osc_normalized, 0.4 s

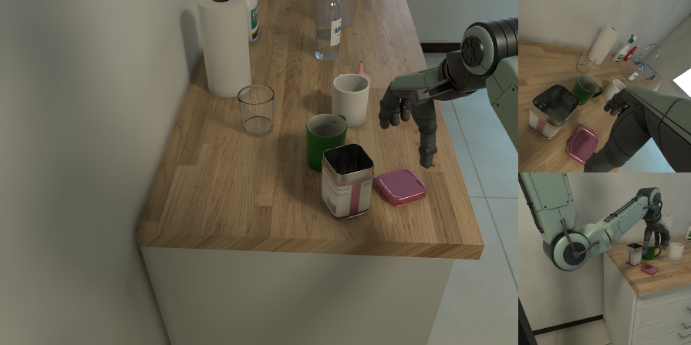R 531 211 1039, 0 0 -100, 91 42 0, 103, tips 20 -5 148, 27 117 150, 5 117 150, -16 117 145. Camera -190 380 1589, 74 10 -66, 9 -99 -5

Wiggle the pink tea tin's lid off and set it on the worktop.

done
